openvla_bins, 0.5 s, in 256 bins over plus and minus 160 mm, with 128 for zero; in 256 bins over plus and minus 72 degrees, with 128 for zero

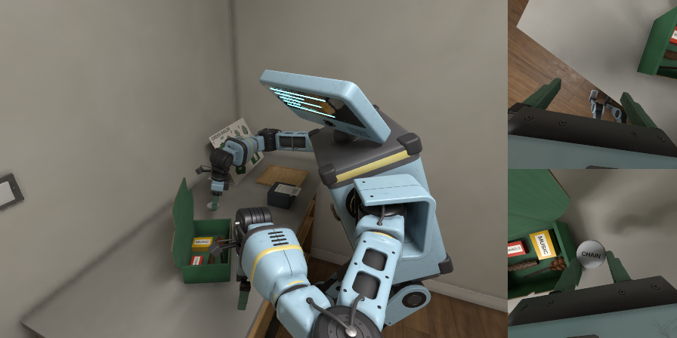R -162 144 1152, -18 88 44, -2 -44 90, 50. L -30 309 725, -14 89 43, -2 -44 90, 110. Base. Camera 754, -2 -90 -44

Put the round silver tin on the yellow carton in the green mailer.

105 172 48 128 128 128 90 128 128 128 128 128 128 254 128 128 128
